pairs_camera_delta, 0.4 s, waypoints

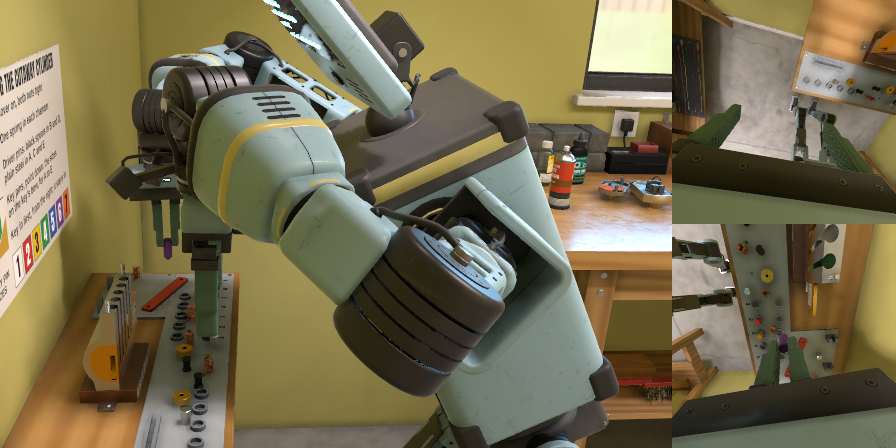R -277 23 1199, -4 94 35, -96 6 -26, 12. L -134 78 777, -5 94 33, -11 -34 93, 110. Base. Camera 608, 4 -94 -34

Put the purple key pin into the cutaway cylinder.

R: position x=-27 y=+9 z=-100 rotation rx=-0.2 ry=-0.1 rz=+0.2 grip=-12 | L: position x=+0 y=-1 z=+0 rotation rx=+0.1 ry=+0.0 rz=+0.1 | base forward=+0 left=+0 turn_left=+0.0
